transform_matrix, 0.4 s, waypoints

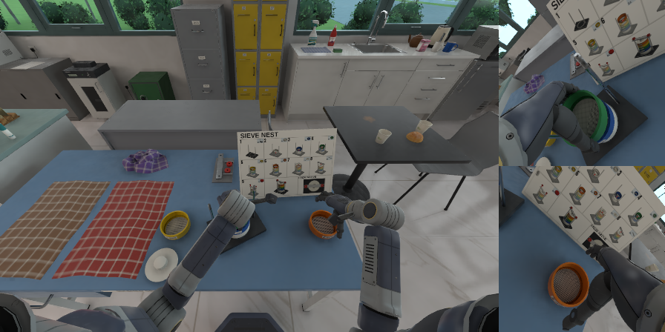R 457 -290 882, 0 0 -100, 98 21 0, 96, tips 15 -28 114, 21 121 114, 4 122 115, -13 123 112, -29 119 91. L 459 47 916, 0 0 -100, -96 -27 0, 96, tips 14 15 121, 21 -106 123, 4 -103 125, -12 -100 122, -27 -98 105. Base. Head 0 45. Camera 114 -1 1495, 71 0 -71, 0 -100 0
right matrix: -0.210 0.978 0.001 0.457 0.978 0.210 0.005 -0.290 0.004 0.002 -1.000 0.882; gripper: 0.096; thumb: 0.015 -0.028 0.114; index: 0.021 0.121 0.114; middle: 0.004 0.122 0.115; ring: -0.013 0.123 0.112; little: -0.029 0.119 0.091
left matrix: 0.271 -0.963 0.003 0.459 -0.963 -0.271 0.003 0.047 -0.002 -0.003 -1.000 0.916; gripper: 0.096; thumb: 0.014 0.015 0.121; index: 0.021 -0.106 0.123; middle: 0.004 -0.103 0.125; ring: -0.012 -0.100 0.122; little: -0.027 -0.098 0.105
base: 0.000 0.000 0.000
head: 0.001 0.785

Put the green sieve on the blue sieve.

right matrix: -0.210 0.978 0.001 0.456 0.978 0.210 0.004 -0.290 0.004 0.001 -1.000 0.882; thumb: 0.015 -0.027 0.114; index: 0.021 0.121 0.115; little: -0.029 0.118 0.091
left matrix: 0.271 -0.963 0.002 0.459 -0.963 -0.271 0.003 0.047 -0.002 -0.003 -1.000 0.908; gripper: 0.089; thumb: 0.012 0.005 0.123; index: 0.021 -0.097 0.126; middle: 0.004 -0.094 0.126; ring: -0.012 -0.096 0.123; little: -0.027 -0.100 0.105
head: 0.003 0.785
